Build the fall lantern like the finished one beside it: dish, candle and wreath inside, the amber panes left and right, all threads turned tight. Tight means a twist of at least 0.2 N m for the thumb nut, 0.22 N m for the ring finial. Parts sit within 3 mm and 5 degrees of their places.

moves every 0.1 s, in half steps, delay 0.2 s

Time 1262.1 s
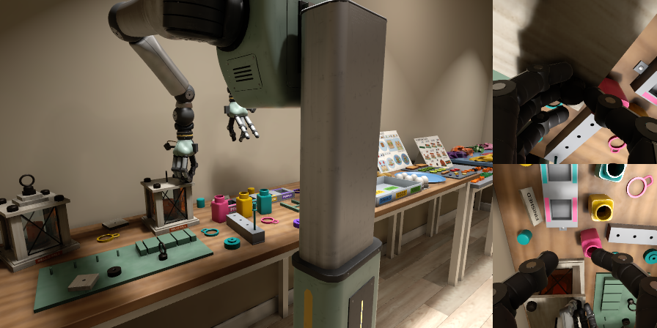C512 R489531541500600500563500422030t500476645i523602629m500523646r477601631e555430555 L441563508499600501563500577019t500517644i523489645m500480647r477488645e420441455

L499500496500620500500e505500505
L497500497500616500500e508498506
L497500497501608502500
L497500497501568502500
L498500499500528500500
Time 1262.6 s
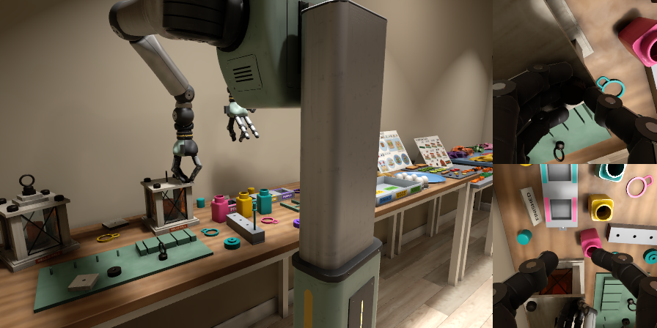C512 R489531540500600500563500422030t500476645i523602629m500523646r477601631e555430555 L441563507500600500598500481019t500517644i523489645m500480647r477488645e421439456

hold
hold
L498500499502502501500t500494498m500509497
L496500499502504501500t500498499m500504499
L496500499501506502500t500501500m500499500
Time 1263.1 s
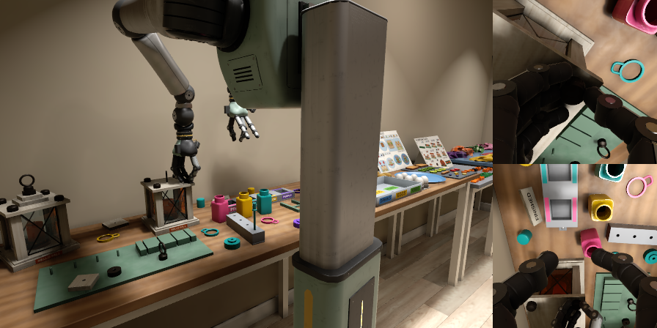C512 R489531540500600500563500422030t500476645i523602629m500523646r477601631e555430555 L441563507500600500591500459019t500517644i523489645m500480647r477488645e422438456

L498498499500498500500i500499500r500499500
L498498499500456500500i500498500m500498500r500498500
L498498499500410500500t500501500e471544485
L499498498501388502500t500502500i500496500m500497500r500496500e463558479
L498498499501384502500t500505500i500492501m500496500r500493501
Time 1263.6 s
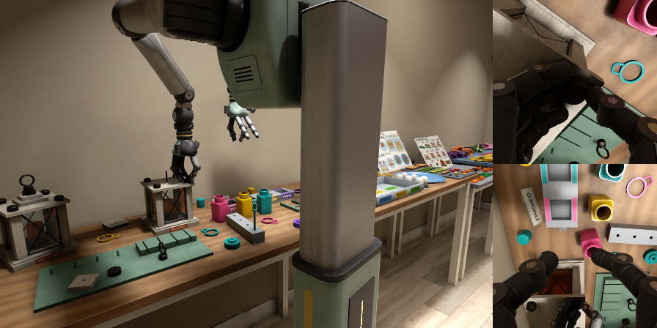C512 R489531541500600500563500422030t500476645i523602629m500523646r477601631e555430555 L441563507500600500597500477023t500519645i523488645m500478647r477487645e419441455

L499500498502386499500t500506500i500492501m500497500r500492501
L501500498502384499500t500506500i500493501m500499500r500493501
L501498496500386500500t500503500m500502500
L501498498500386500500t500501500
L501498498500386500500t500499500
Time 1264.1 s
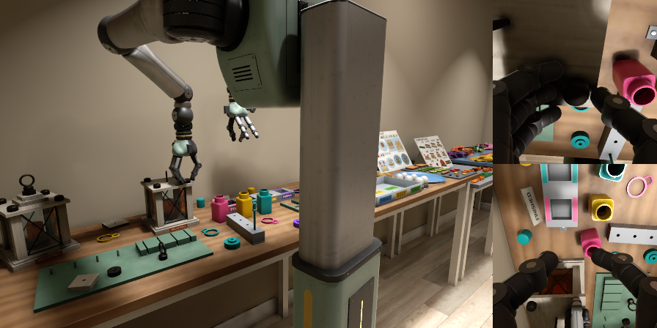C512 R488531541500600500563500422030t500476645i523602629m500523646r477601631e555430555 L441563507500600501567499575033t500525645i523479646m500475647r477479646e413453450

L501498498500386500500e498520499
L499500498500386500500i500499500
L501498498500384500500
L501498496500384500500e496530493
L499498498500386500500
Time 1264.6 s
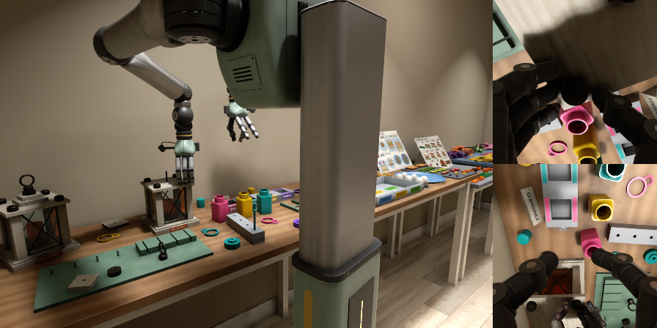C512 R489531541500600500563500422030t500476645i523602629m500523646r477601631e555430555 L441563507500600501467499594030t500525645i523478646m500477647r477478646e411460447

L501500498500384500500e502526499
L501500496500386500500e503512503
L501498498500384500500e503498505
L499498498500384500500e503500505
L501500498500384500500e503498505
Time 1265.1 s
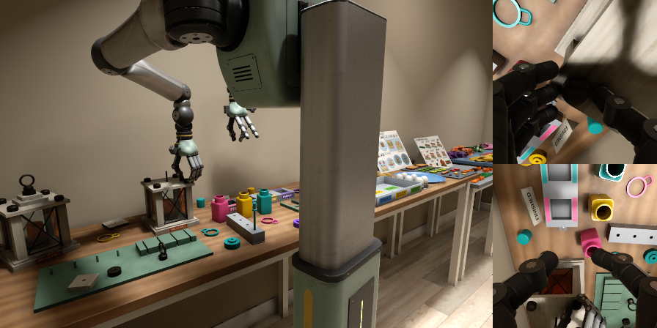C512 R488531541500600500563500422030t500476645i523602629m500523646r477601631e555430555 L441563507500600501401499516030t500525645i523477646m500477647r477478646e410464446

L501500496500392500500
L501498496500432500500
hold
L499500498502496499500
hold
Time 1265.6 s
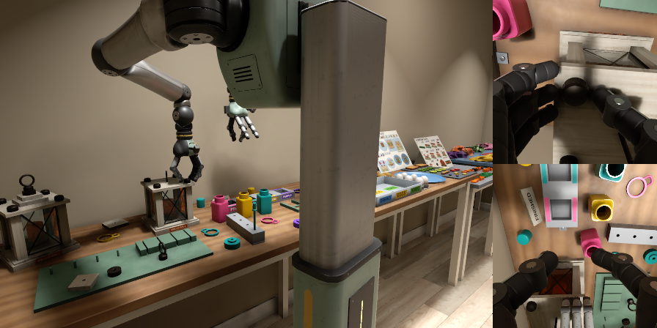C512 R489531541500600500563500422030t500476645i523602629m500523646r477601631e555430555 L441563507500600500422500437030t500525645i523477646m500477647r477478646e410466446

hold
Lt500499500i500501500m500503499r500501500
Lt500495500i500504500m500506499r500504500
hold
Li500504500m500505500r500504500
Lt500495500i500504500m500499500r500504500
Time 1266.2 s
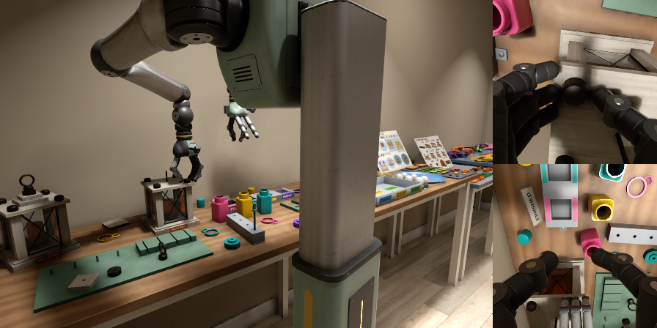C512 R488531541500600500563500422030t500476645i523602629m500523646r477601631e555430555 L441564507500600501422501437025t500523645i523479646m500480646r477480646e410466446

Lt500501500i500504500r500504500
Lt500489496i500505499m500506498r500504499
Lt500478490i500510496m500514495r500509496
L501498498500508500500t500472486i500512495m500517494r500512495
L501498498500548500500t500476488i500509496r500509496
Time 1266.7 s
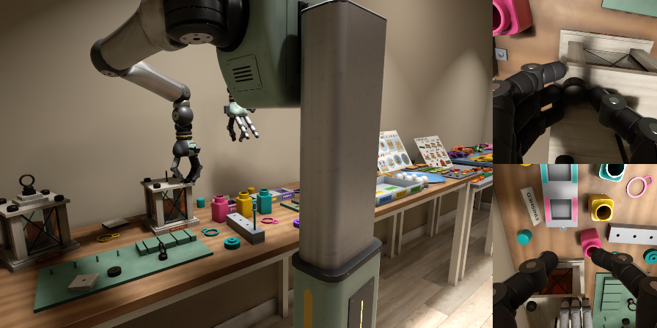C512 R488531540500600500563500422030t500476645i523602629m500523646r477601631e555430555 L441564507500600501422500437021t500519644i523485646m500481646r477485646e410466446

L502498499500590500500t500479490m500519493e508474514
L504500501500610500500t500483493i500501500m500521493r500501500
L506500500500614500500t500487494i500499501r500499501
L508500498500618500500t500489496i500498502m500520494r500498502
L508500498500616500500t500490496i500498501m500519494e511470518
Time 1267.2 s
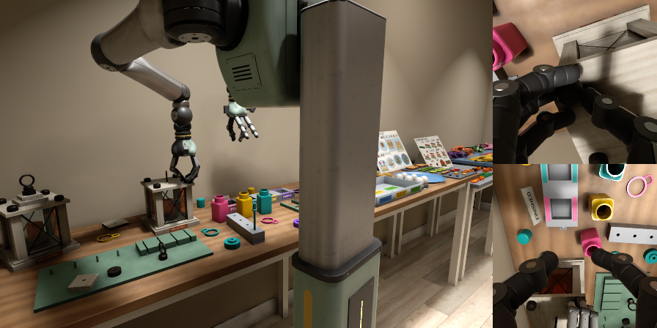C512 R488531540500600500563500422030t500476645i523602629m500523646r477601631e555430555 L440564507499600501400499496017t500513642i523495642m500478647r477495642e411460448

L505500497500616500500t500490496i500497501m500517495r500497501e510466516
L505500497500616500500t500491497i500497501m500514496r500497501
L505502495500616500500t500493497i500497501m500513496r500497501
L503502495498616501500t500493498m500515495
L503502495498616501500t500494498i500498501m500514496r500498501e522466519
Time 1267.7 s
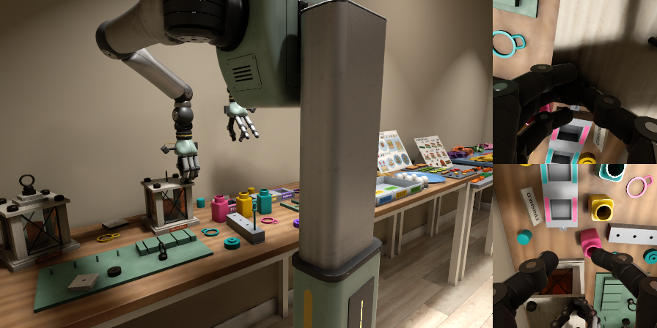C512 R489531541500600500563500422030t500476645i523602629m500523646r477601631e555430555 L441563508499600501448498586018t500515644i523491644m500479647r477491644e414451451

L503502495500614500500
L502500493500616500500e516482512
L500502494498616501500e505494505
L500502494498616501500e503502503
L500502494500614500500i500499500r500499500e501510502
